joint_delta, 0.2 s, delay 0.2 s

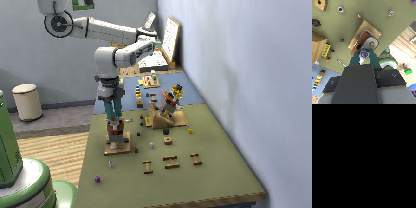R joints -10 74 98 123 -73 -92 -69, 527 -264 133, -1 0 -100, -70 -71 1, 31. Torso joints 440. Base. Camera 606 -1280 608, 8 91 -40, 99 -11 -6

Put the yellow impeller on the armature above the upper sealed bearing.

R502509483507483489496500 B500500500
